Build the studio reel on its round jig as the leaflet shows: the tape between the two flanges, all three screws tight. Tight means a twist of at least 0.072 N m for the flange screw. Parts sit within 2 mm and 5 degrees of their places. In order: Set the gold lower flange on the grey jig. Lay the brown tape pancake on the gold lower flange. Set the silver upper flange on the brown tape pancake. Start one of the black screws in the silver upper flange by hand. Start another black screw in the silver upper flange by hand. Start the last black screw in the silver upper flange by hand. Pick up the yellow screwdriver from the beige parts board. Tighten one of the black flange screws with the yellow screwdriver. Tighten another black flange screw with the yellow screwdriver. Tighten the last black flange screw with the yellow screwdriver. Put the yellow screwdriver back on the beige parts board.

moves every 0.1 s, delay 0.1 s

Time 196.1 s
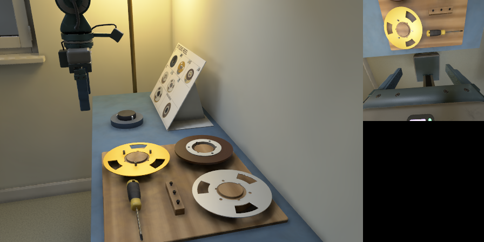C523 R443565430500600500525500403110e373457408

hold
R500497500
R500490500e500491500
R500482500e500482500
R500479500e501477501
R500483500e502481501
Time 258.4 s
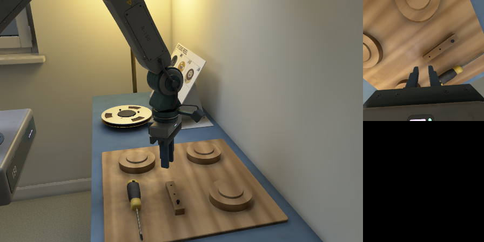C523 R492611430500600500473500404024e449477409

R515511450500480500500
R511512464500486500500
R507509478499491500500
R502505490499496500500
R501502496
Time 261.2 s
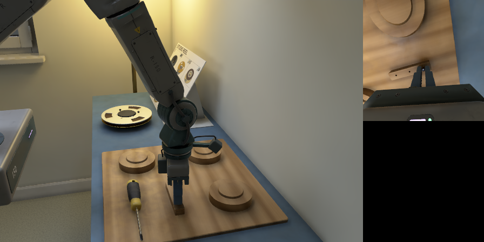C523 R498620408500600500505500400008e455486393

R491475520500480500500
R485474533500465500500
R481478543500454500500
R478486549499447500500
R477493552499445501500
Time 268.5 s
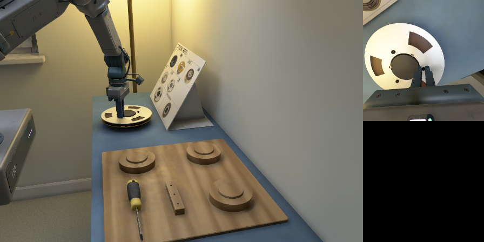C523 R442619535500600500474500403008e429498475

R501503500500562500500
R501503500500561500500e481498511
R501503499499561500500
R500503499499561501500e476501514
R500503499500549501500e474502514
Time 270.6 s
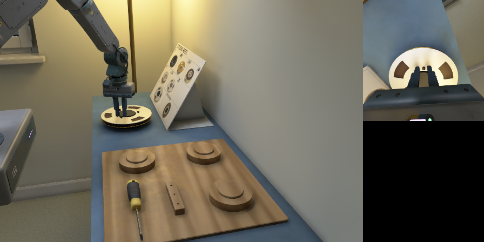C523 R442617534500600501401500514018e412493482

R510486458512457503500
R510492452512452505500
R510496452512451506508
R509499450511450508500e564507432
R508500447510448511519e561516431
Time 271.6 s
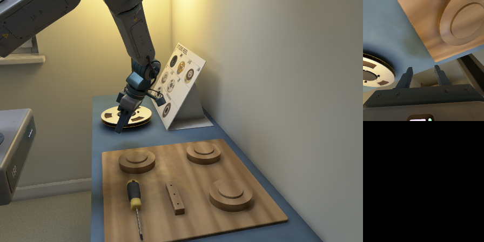C523 R451610486456590503492499400054e457491429

R512499438494446515500
R515499437491446513500
R517499437489446511500e502509511
R518501438486446509500e499506513
R520505439485446507500e497504516
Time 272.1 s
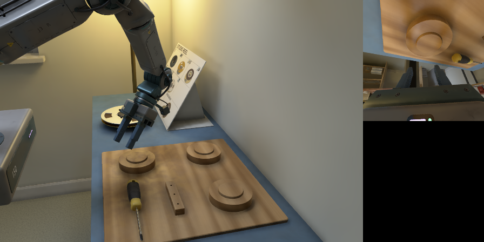C523 R457609455458576450576499435054e461499428

R522510444485449504500e496503518
R521514450486453501500e496504519
R517514463489463500500e498506516
R511510476492474500500
R506505488496486499500
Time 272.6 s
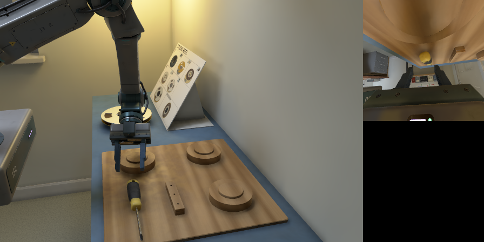C523 R467614429509559420599500511054e460501435

R502503495498495499500
hold
hold
R500499500500500500500
R500501499
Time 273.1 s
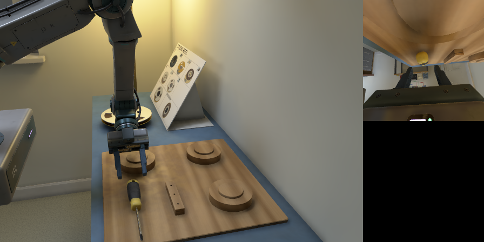C523 R468616426519556419597500523054e460502437

R501505497
R501509494
R502513492
R502515491
R502516492
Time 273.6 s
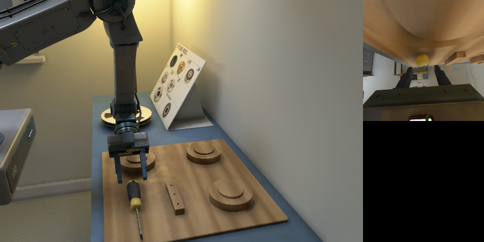C523 R469619424519556419597500523054e461504437

R502513494
R501510496
R501507497
hold
hold
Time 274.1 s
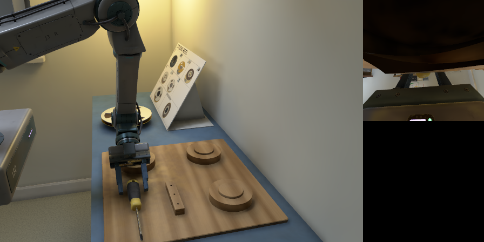C523 R469625421519556419597500523054e463509437

R499500500500499500460
R499500500500499500460
R500500500500500500460
R500500500500500500490
R500500500500500500490
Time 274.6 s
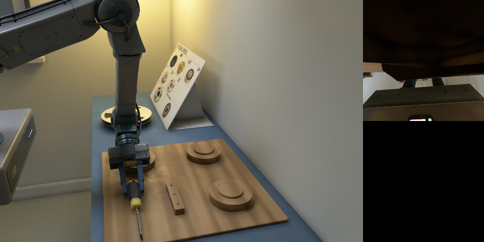C523 R469625421519556419597500523033e463509438

R500500500500500500490
hold
hold
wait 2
R500496500
R499490501
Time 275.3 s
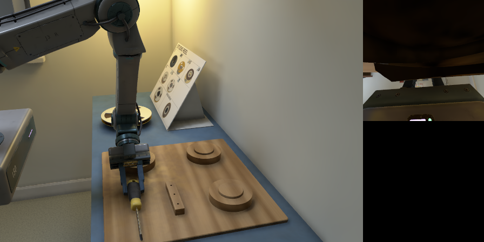C523 R469625421519556419597500523033e463510438

R497480506502499500500e494481493
R494470512504498501500
R489461522506496502500
R483457533509495503500
R478459544513493504500
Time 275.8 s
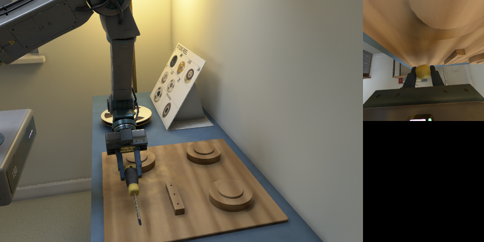C523 R467614426521561423597500526033e459498435

R476462549515492506500e473458490
R474467554517490507500e475464489
R473470558518489508500e477469488
R473471560519489509500
R474471561520488511500
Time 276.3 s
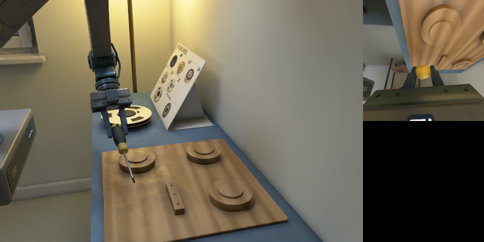C523 R455595451524580446591500541033e445477430

R476472562521488513500
R478472564522487514500e496491482
R481473566522486516500e507501482
R484474567522485517500e517512485
R488476569522485519500e528524490
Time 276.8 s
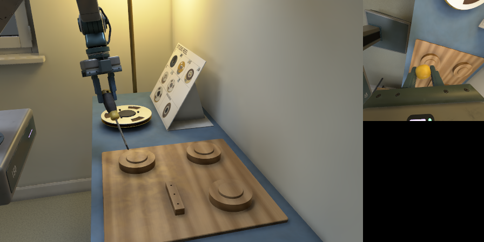C523 R443581482512598482580501560033e440470423

R492478571522486520500e536537496
R497483572521486522500
R500488571519486522500
R503495566516487521500
R505502557514489518500
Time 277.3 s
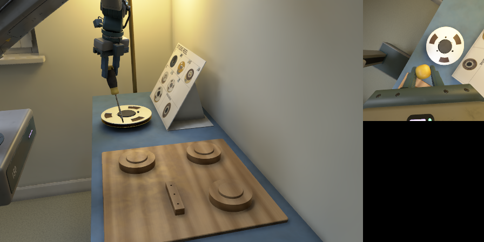C523 R439571517477596516562501579033e456489424

R505507541510492513500
R504508526506495508500
R502506512503498504500
hold
hold
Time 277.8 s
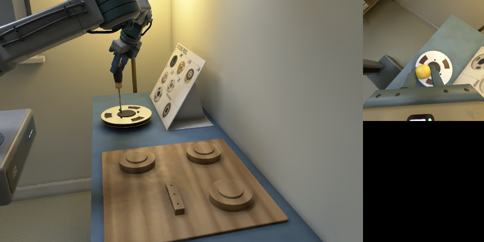C523 R441573536456586526551500586033e464509434

hold
hold
R500502500
R499504500
R499506500
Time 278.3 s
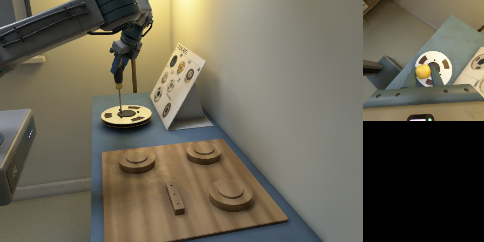C523 R441574536456586526551500586033e464509434

R499507500
R500507500
R500506500e502506500
R500504500e502505499
R500503499
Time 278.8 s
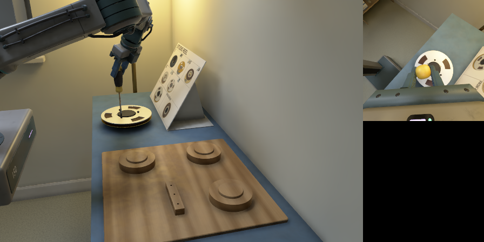C523 R440577536456586526551500586033e465511434

R500503499500500500500
hold
hold
R501503500497500496505
R501503500495500491500
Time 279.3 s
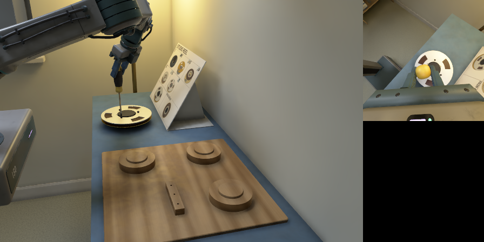C523 R440577536456586526551500586033e465511434

R501504500492500487500
R501504499491500485505
R502504499491500484500
R502503499491500484500
R502503499491500484500
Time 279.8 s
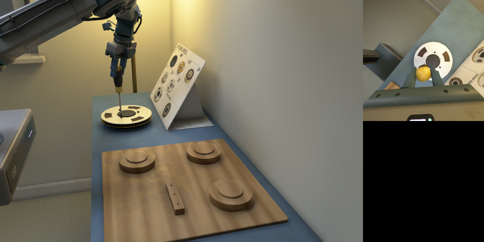C523 R441577536476596514551500586033e458501441

R503503499491500484500
R502502499492500485500
R502502500493501488500
R502501500496501492505
hold
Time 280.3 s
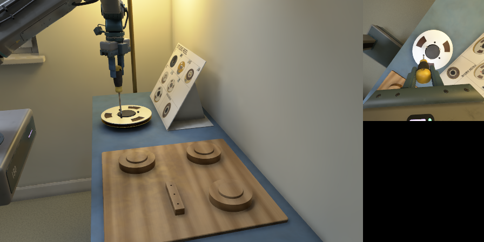C523 R441578535498600501551500586032e449494450

hold
hold
hold
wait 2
R500502500500513500490e499500501
R500503500500528500500
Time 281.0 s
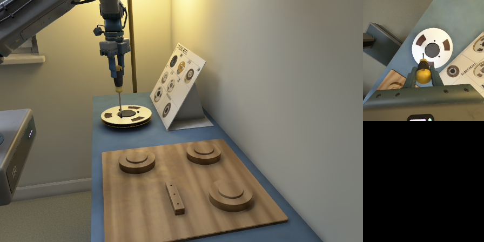C523 R442578535500600500551500586032e447493451

R500504500500543500500
R500504500500552500500e489489505
R500504500500558500500e488489505
R500504500500559500500e486488506
R500504500500559500500e485488506
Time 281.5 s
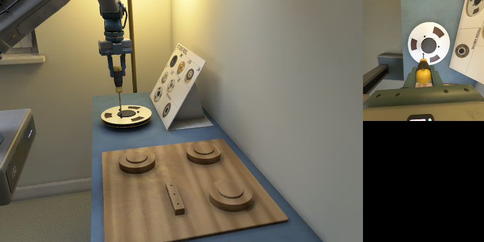C523 R442578535500600500595500530031e443488453

R500504500500559500500e485489506
R500504500500559500500e485490506
R500504500500559500500e485490506
R500504500500559500500
R500504500501559500500
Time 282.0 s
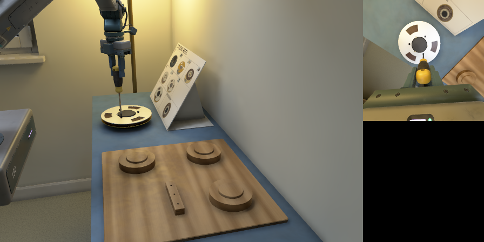C523 R442578535500600500576499435031e436483456

R500504499501559500500
R500504500501559500500
R499504500500559500500e485494506
R499504500500558500500
R499504500501558500500
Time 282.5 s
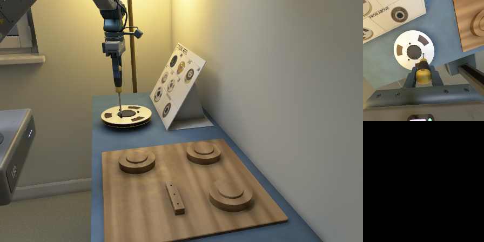C523 R442578535500600499485499401031e427478459

R500504500501559500500
R499504500500559500500
R499504501500559500500
R499504500501559500500
R499504500501555500500
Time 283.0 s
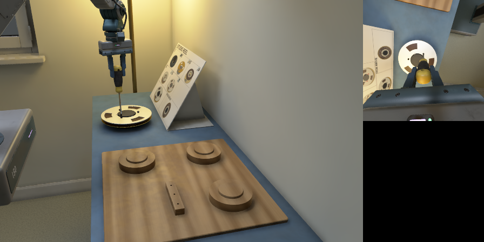C523 R442578535500600499408500460031e418475463

R499502500501533500500e486498506
R500500501500508500500
R500497501500496500500
R500495500500492500500
R499495499501478500500
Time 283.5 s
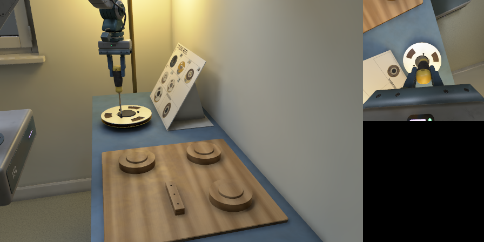C523 R442578535500600499400500504031e413474465

R499498500500460500500
R501500500500447500500
R501500500500441500500
R501499499500438500500
R500499500500437500500e520505492
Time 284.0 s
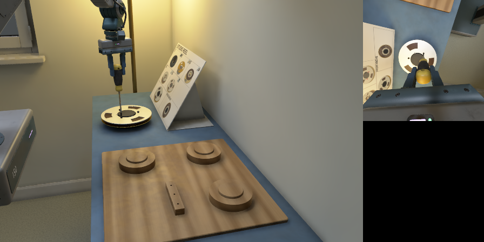C523 R442577535500600500427500431031e419475461

R500500500499437500500
R500500500499437500500
R500500500500437500500
R500500500500437500500e519509492
R500500500500437500500
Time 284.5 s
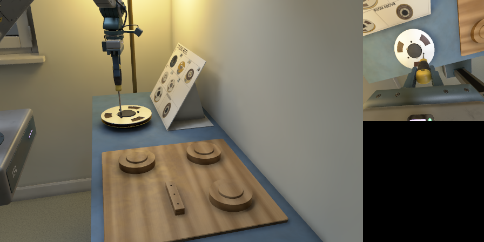C523 R442577535500600500528500404031e429478458

R500499500500437500500
R499499500500437500500
R500500500500437500500e518512494
R500501500499437499500
R500500500500437499500
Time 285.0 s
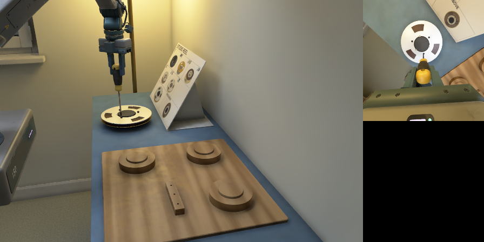C523 R442577535500600500598500482031e438484454

R499499500500437500500e518513494
R499500499500437500500
R500500500499437500500
R499500500499437500500e515516496
R499499500500437500500
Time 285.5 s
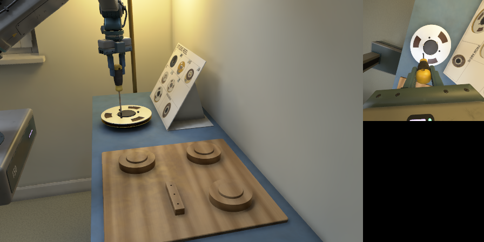C523 R442577535500600500569500572031e444489452

R500500499500437500500
R500500499500437500500e513517496
R499500500500437500500
R500500499500437500500
R500499499500437500500e511516498
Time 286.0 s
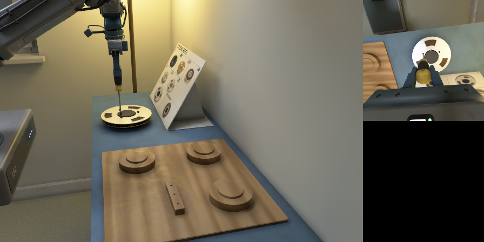C523 R441577535500600500467500594031e451497450

R500500499500437500500e512519499
R501500500500439500500e513523499
R500500499500449500500
R499500499500463500500
R500499500500479500500
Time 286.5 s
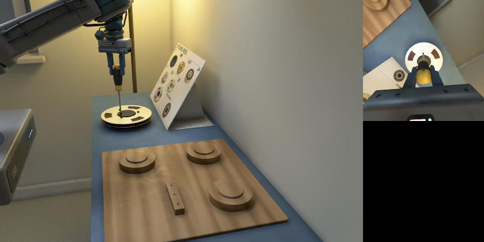C523 R441577535500600500402499520031e457506449

R500500500
hold
hold
hold
R500502500
